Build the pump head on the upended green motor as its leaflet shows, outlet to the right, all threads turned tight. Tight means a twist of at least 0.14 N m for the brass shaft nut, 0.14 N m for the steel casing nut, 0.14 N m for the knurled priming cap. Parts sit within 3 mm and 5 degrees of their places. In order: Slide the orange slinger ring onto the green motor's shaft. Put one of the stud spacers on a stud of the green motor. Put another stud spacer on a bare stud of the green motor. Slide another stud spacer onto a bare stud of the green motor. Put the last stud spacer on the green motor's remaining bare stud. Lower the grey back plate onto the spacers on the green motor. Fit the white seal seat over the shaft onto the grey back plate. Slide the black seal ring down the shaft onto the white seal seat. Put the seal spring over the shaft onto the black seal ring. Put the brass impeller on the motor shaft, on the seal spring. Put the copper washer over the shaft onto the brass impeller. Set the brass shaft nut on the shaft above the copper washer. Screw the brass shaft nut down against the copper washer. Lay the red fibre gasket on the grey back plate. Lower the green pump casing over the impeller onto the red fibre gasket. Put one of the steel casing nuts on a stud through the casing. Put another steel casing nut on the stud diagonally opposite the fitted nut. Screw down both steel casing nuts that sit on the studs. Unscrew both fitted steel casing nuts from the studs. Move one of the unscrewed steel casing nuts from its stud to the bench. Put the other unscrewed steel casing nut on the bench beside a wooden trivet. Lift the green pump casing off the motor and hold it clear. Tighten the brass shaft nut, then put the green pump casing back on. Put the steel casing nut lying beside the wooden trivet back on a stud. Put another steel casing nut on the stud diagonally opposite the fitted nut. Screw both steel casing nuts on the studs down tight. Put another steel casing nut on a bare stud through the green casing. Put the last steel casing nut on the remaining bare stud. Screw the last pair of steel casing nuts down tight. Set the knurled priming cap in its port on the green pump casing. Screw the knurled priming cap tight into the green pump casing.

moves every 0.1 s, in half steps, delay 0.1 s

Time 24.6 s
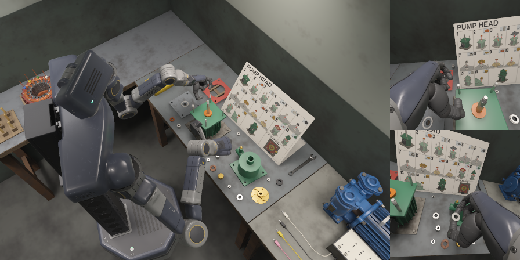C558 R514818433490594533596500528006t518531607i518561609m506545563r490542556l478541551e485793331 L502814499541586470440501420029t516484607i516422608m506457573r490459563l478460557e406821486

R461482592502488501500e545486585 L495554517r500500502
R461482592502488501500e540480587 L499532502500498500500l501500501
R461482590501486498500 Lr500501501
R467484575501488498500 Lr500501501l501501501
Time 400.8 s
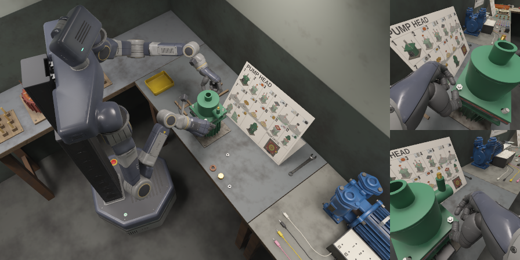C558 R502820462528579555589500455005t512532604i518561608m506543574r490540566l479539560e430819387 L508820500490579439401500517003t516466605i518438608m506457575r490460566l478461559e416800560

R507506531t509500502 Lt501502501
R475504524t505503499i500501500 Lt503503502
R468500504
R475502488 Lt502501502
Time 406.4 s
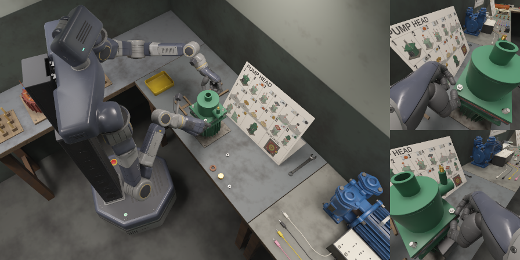C558 R497820463528579555589500455006t518532606i518562607m506543574r490540566l479539560e430818384 L508821500490579439401500517002t515465604i518438608m506456574r490460566l478461559e416800560

L497500501t501502502
L492500503t502502502
Lt502503503
hold
Lt501501501
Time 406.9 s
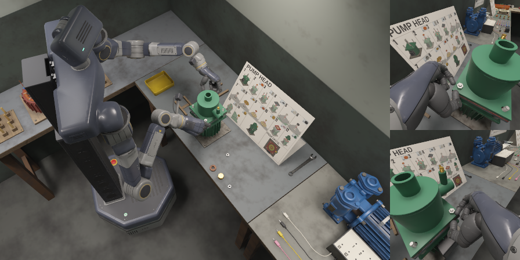C558 R497820463528579555589500455006t518532606i518562608m506543574r490540566l479539560e430818384 L507821500490579439401500517005t517467606i518438608m506456574r490460566l478461559e415801560

Ri499501501 Li500500499
Rt500499500i499502501
R507500494t500497500i499505501 L497498497502492501500t500503499i499496499
R520500489t500497500i499506501 L496498494502480501500t500503500i499497500
R522502489503492499500 L496500494503472499500t500503500
R512502498507482499500 L497500492504470500500e482510497
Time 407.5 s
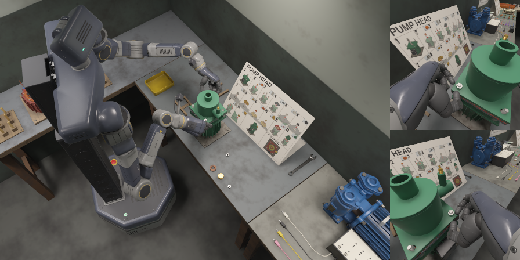C558 R499820462528579555589500455009t517530606i517565608m506543574r490540566l479539560e430818384 L507821500493579439401500510009t517470606i518435607m506456575r490460566l478461559e413802560

R503500503512474498500i500499500 L496498490504470500500
R502498505512472496500i500498499 L494498489504470500500
R503498503512470496500 L496502490504470502500
R501500507512470498500i500498499 L496502490504472502500t500500501
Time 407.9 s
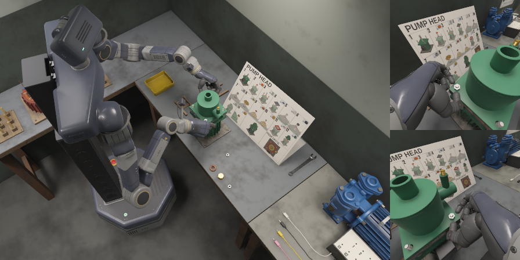C558 R501820463517574565596501473011t518529606i517567608m506543574r490540566l479539560e431810370 L507820498509581442401500485010t517471606i517435608m506456575r490460566l478461559e409806557

R501500509512472498500i500498500 L496502494503478499500t500495500
R501502509512472496500i500499500 L497502497
R504502506510480497500t500504499i500497499m500500498r500500499l500500499
R502500501504490500500t500501500i500500501m500501500r500500501l501500500
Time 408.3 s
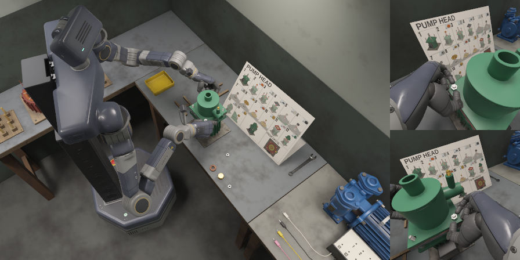C558 R501820464505568573600500492010t517529606i518565607m506543574r490540566l479539560e433803362 L507820497517582445404501472007t518468606i517435608m506456575r490460566l478461559e409808554

R500500500t500499500m500500501
Rt500499501m500500501l500500501 Lt499502500
Rt500504500i500496501 Lt501492496i502510496m500500498r500500498l500500499
Lt502483490i504519490m500500497r500500497l501500497
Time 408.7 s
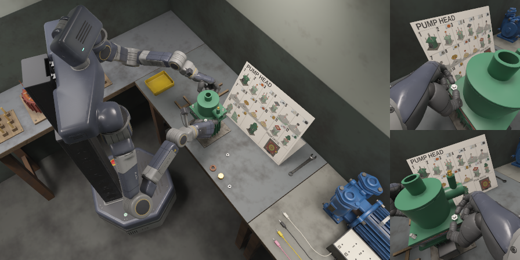C558 R501820464502567574600500497009t518530607i518564607m506543574r490540566l479539560e434801360 L507820497516582445404501472005t518466605i518436607m506456574r490460566l478461559e409808554

Rt500504500i501495500 Lt503477486i505522486m500500497r500500497
Rt500501500i501495500 Lt502482490i504517490m500500497r500500497l501499497
Rt500497500i501495500 Lt502485492i503515492m500500497r500500497
Rt500503498i500495497m500500499r500500499l500500499 Lt501484491m500500497r500500497l500500498
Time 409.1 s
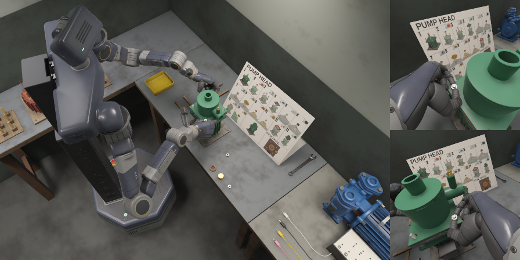C558 R501820464502567574600500497003t518534607i519559608m506543574r490540567l479539560e434801360 L507821497516582445404501473001t518464605i518439607m506456571r490460562l479461556e409808554

Rt501515492i502487491m500500497r500500497l500500497 Lt502482488i504518489m500500497r500500497l500500498
Rt503524486i505479484m500500497l501500497 Lt502480486i504520487m500500497l500500498
Rt502522486m500500497r500500497 L500500500500510500500t503477484i505522485m500500497r500499497l500499498
Ri503478483m500500497r500500497l501501498 L500500500499526502500m500500497l500499498
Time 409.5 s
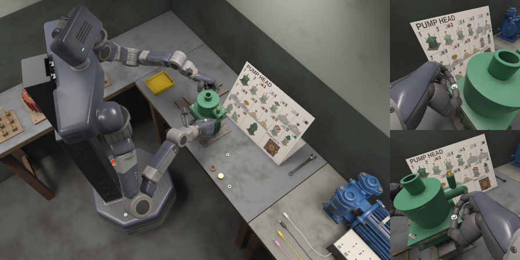C558 R501820464502567574600500497001t517535605i520558608m506543571r491540564l479539557e434801360 L507820497516582445404501473001t518464605i518440607m506456566r490460559l479460553e409807555

R497502501498510499500t504522485i505477481m500500497l500500498 L500502500499536502500e520468532
R496504500498526499500m500500497r500500497l500500498 L501502498500538500500t502477483m500499498r499499499l500499499
R496504500500536500500m500500497l500500498 L501502498500538500500
R496502500500540500500m500500497r499500497l500501498e470548559 L501502498500540500500
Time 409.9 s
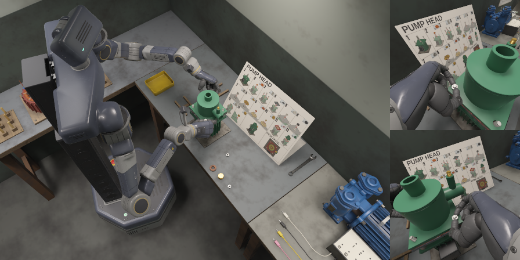C558 R501820465509567573599500488001t516535605i519559608m506543568r491540561l479540555e430806365 L507820497503582443400500495001t519464606i518440607m506456564r490459557l478459551e412803560

R496502500499540502500e497530544 L501502498500540500500i505521485r500498499
R497502501500540500500m500501498r500501498l500501498e506526543 L502502496500538500500
R496502500500540500500 L502500496500538500500
R496502500500542500500e501532561 L502500496500540500500
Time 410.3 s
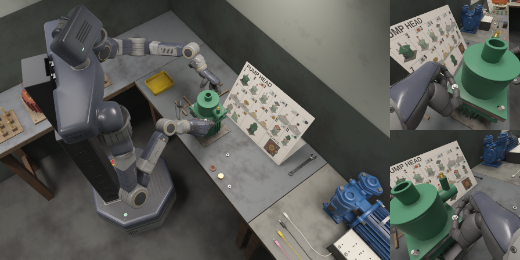C558 R501820465530567568592500460001t516536605i519559609m506544565r490540558l478541553e427814375 L507820498486582444403500524001t520464606i518440607m506455563r490457556l478458551e418797562

R498502499500542500500t506521486m500501499r499501499l500501499 L500500496501540498500
R498502499500540500500 L500500496501540498500
R498502499500540500500 L500500496500540500500
R498502499500540500500i506476479r500502499 L500500496500540500500
